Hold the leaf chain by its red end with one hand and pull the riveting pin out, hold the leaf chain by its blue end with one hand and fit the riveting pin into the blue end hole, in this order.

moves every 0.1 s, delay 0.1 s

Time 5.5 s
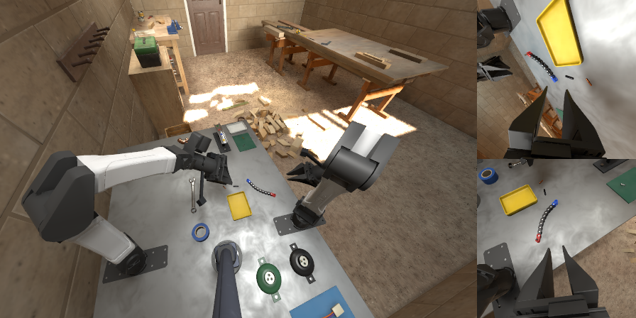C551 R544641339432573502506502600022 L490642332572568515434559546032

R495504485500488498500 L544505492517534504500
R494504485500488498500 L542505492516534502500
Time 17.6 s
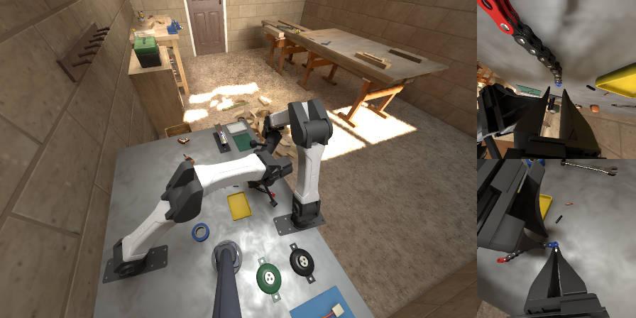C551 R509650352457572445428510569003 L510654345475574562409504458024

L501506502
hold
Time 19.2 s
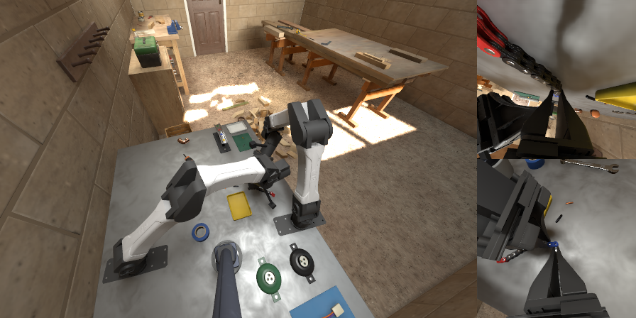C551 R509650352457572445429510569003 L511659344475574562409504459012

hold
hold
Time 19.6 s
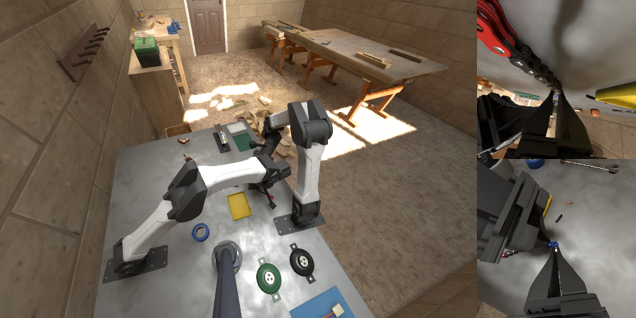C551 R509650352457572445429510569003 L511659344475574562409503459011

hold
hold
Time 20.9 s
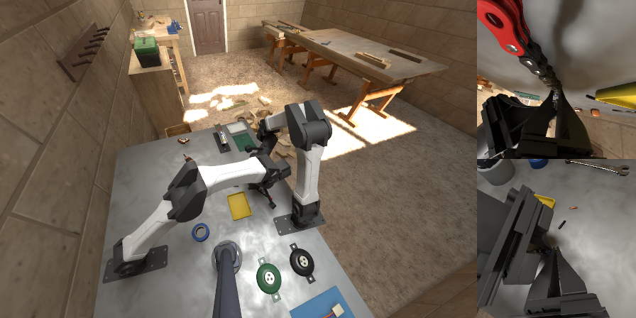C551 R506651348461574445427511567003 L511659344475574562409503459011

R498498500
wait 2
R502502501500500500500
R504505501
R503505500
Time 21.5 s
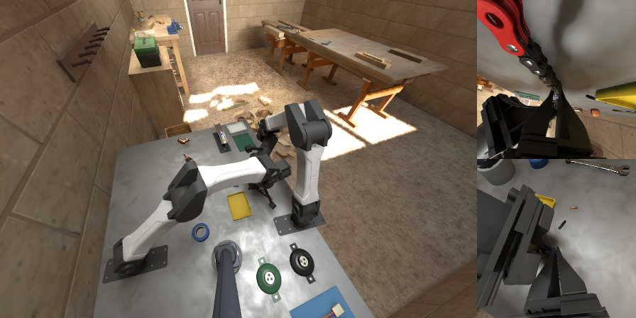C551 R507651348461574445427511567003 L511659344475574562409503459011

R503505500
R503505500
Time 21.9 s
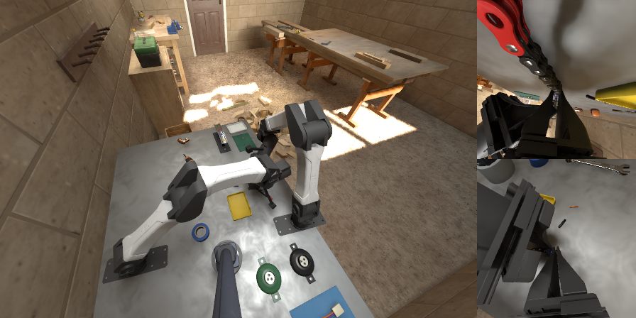C551 R507652348460574445427511567003 L511659344475574562409503459011

R504513504503499497500
R504512504
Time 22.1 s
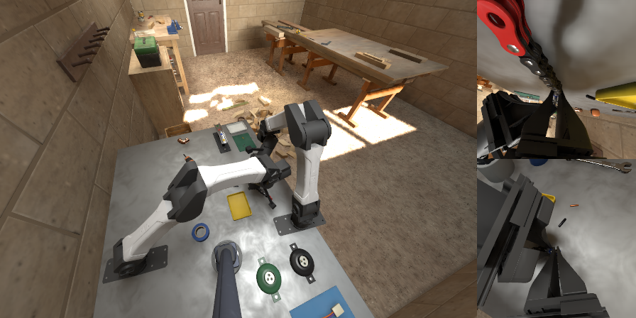C551 R507653348461574445426511567003 L511659344475574562409503459011

R504512504
hold
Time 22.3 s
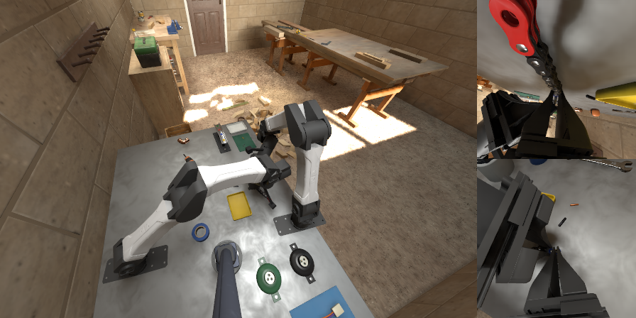C551 R507653348461574445427511567003 L511659344475574562409503459011

R504511504503499498500
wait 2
R507524510509497494500
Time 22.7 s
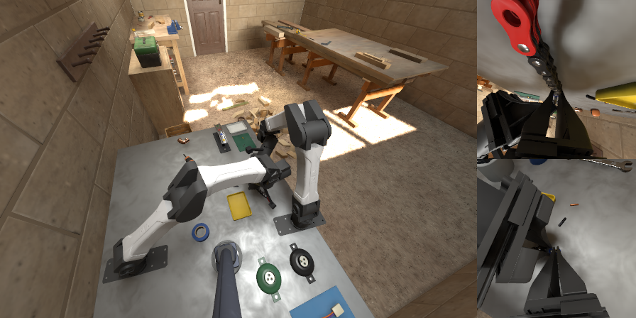C551 R507653348461574445427511567003 L511659344475574562409503459011

R511536516514495490500
R514544521517494488500 L500507499
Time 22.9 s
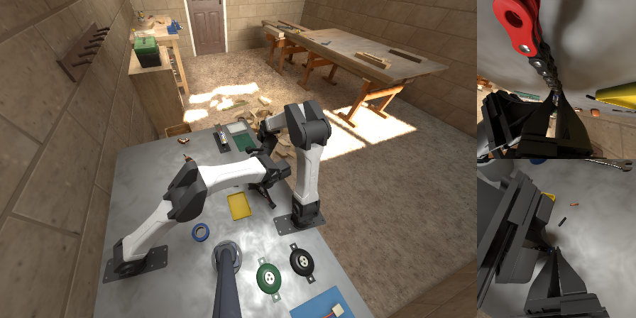C551 R507654348462575446426511567003 L511659344475574562409503459011

R518553526520493487500
R520558528523492487500
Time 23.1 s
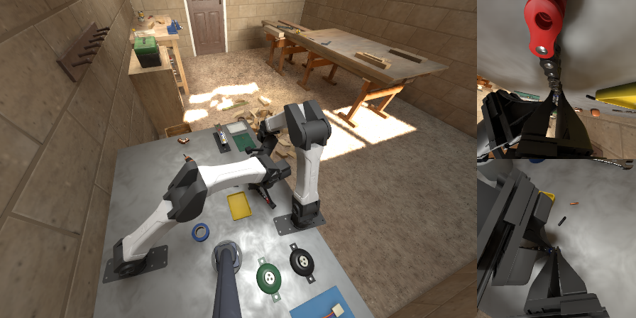C551 R507654348463575446426511567003 L511659344475574562409503459011

R522563528525491487500
R522565529524491487500
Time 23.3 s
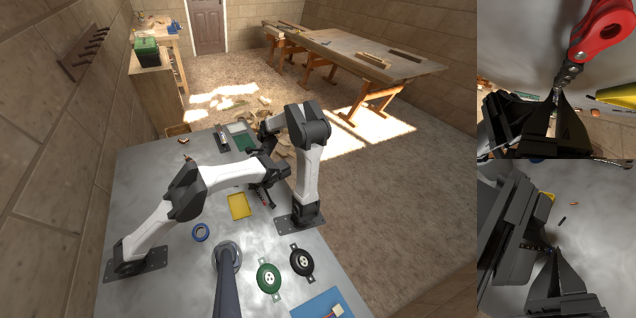C551 R507655349462576447427511567003 L511659344475574562409503459011

R521566530521491487500
R520566531520492484500
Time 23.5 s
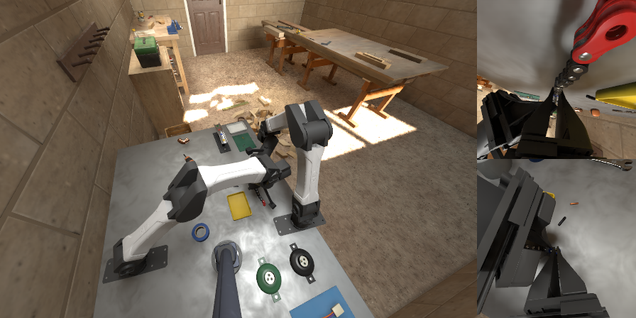C551 R508655349462576448426509567003 L511659344475574562409503459011

R519565532521492481500
R520564531524492480500
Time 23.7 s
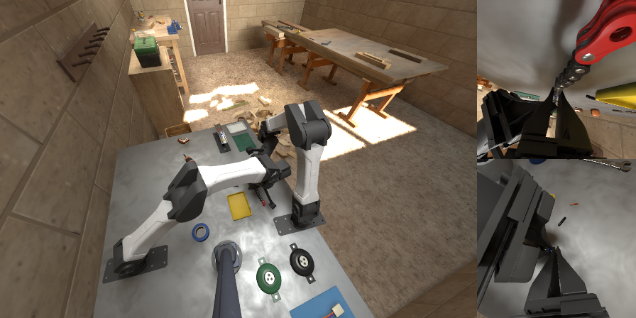C551 R507655349461575446426510567003 L511659344475574562409503459011

R521563530527491481500
R521563530526490484500
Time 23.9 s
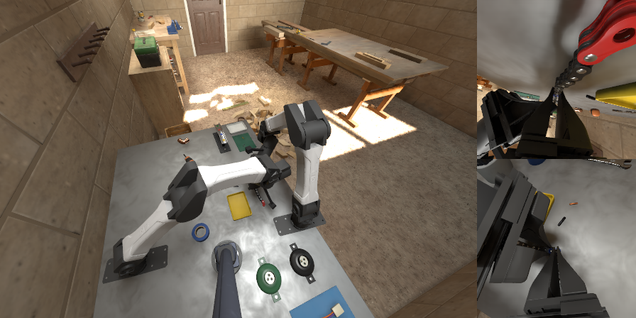C551 R507655349462575445427513568003 L511659344475574562409503459011

R520560528522490487500
R512538517513493492500
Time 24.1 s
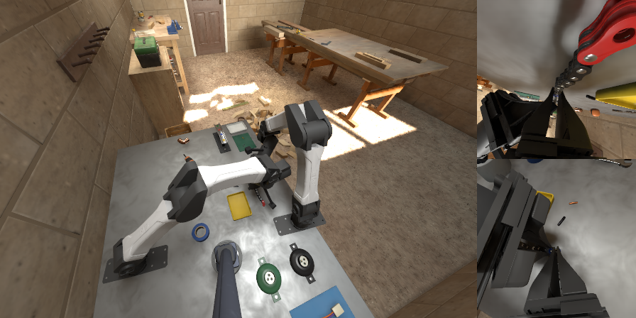C551 R507655348463576447428512568003 L511659344475574562409503459011

R503517505505497497500
R502512503503498498500
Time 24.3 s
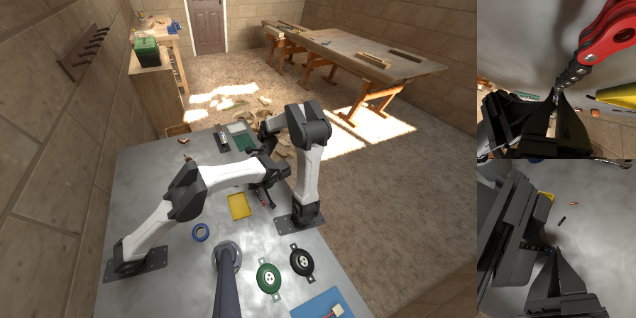C551 R507654348462576447427511568003 L511659344475574562409503459011

R502513503
hold
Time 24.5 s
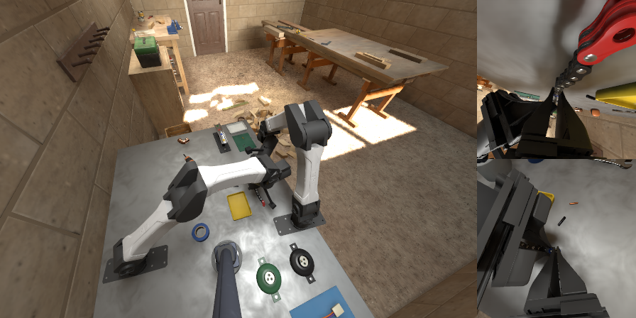C551 R507654348462575446427512568003 L511659344475574562409503459011

hold
R499505501502499499500
R496497498501500501500
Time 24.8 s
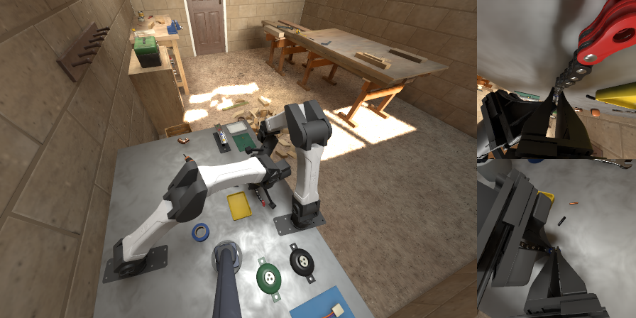C551 R507654348462575446427512568003 L511659344475574562409503459011

R496496497
hold
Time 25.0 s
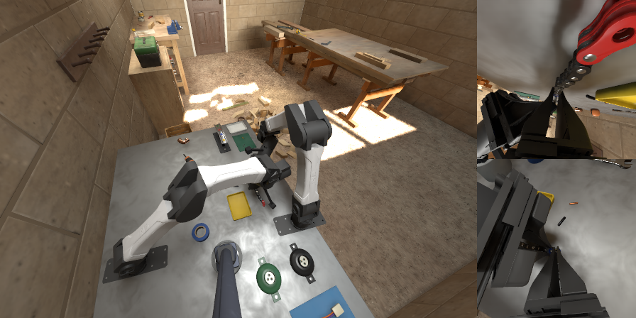C551 R507654348461575446427512568003 L510659344474574562409503459011

R497496498
R497497498
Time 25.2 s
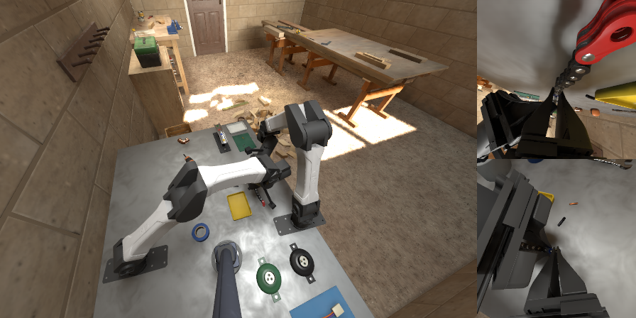C551 R507654348461575446427511568003 L510659344474574562409502459011

R499502500501499500500
R501506501502499499500
R501507502
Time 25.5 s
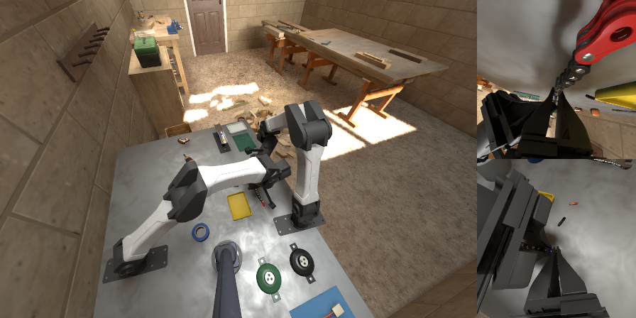C551 R507654348462575446427511568003 L510659344474574562409502459011

R501507502502498499500
hold
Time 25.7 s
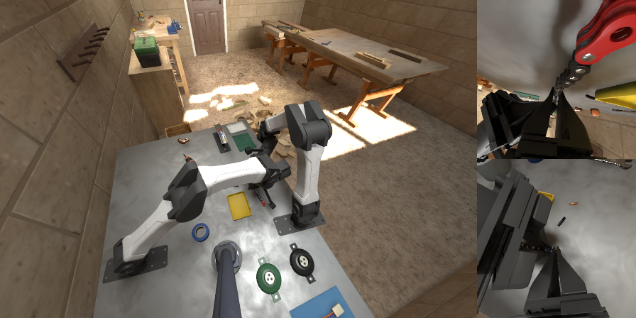C551 R507654348462575446427511568003 L510659344474574562409502459011

hold
R499502500501500500500 L498514495497500502500
R498498498500500500500 L496520492494500502500
R497496497500500501500 L497521492
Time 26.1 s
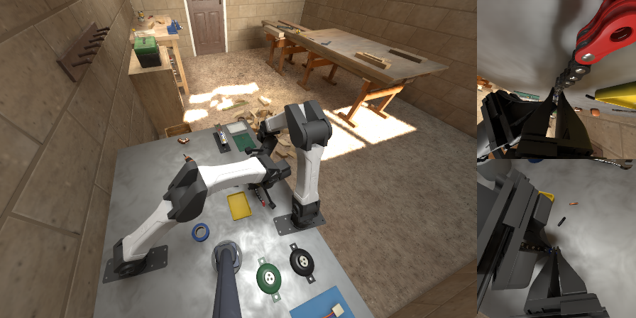C551 R507654348462575446427511568003 L510659344474574562409502459011

R496496496499500501500 L499521491
R495496496 L499520493494500501500
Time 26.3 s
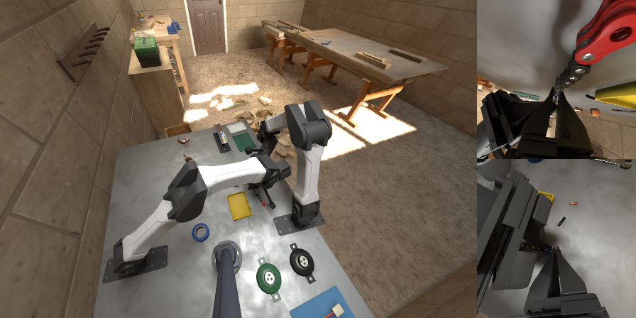C551 R507654348461575446427511568003 L510659344474574562409502459011

R495496496499500502500 L500520494
hold
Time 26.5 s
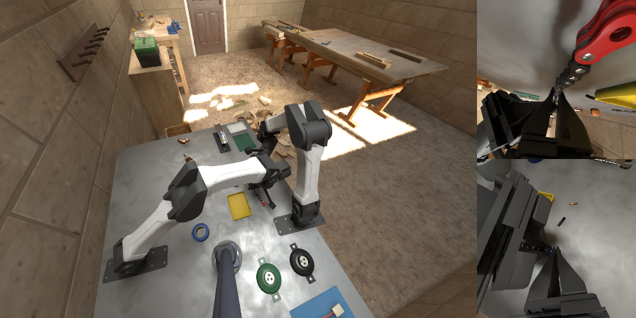C551 R506654348462575446427511568003 L510659344474574562409502459011

L501520493495500500500
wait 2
R496497498500500501500 L500521493494500501500
